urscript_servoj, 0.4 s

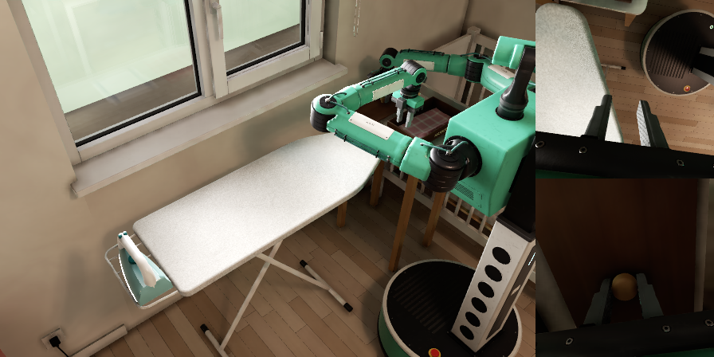R joints 78 29 -84 57 80 -85 -62, 760 -271 34, -1 -1 -100, 100 1 -1, 29. L joints 97 21 -85 118 99 -93 8, 422 4 221, 0 0 -100, -100 0 0, 32. Torso joints 619. Base. Camera -525 1293 1356, 60 -42 -68, -59 -81 -3
servoj([1.3572, 0.5028, -1.4626, 0.9999, 1.4001, -1.4796, -1.0805]) # right
rq_move(188) # right
servoj([1.6880, 0.3647, -1.4839, 2.0646, 1.7276, -1.6290, 0.1423]) # left
rq_move(180) # left
set_torso([0.619])
set_base([0.000, 0.000, 0.0000])

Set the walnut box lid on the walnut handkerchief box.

servoj([1.4162, 0.5332, -1.4305, 1.0673, 1.4140, -1.5656, -1.0508]) # right
rq_move(255) # right
servoj([1.6881, 0.3647, -1.4840, 2.0658, 1.7273, -1.6288, 0.1435]) # left
set_base([0.000, 0.000, -0.0001])
